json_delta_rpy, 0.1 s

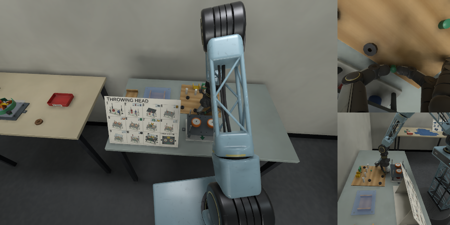R 667 -145 833, 0 0 -100, 33 -94 -1, 14, tips 0 -21 158, 30 125 157, 0 16 160, -30 123 158. Base. Camera 15 194 1714, 61 -8 -79, -12 -99 0

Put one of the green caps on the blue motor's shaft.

{"arm": {"position": {"x": -3.0, "y": -0.1, "z": 10.8}, "rotation": {"roll": 0.0, "pitch": 0.0, "yaw": -0.3}, "grip": 0.00, "ring": {"ring_x": 0.0, "ring_y": -1.7, "ring_z": 0.9}}}
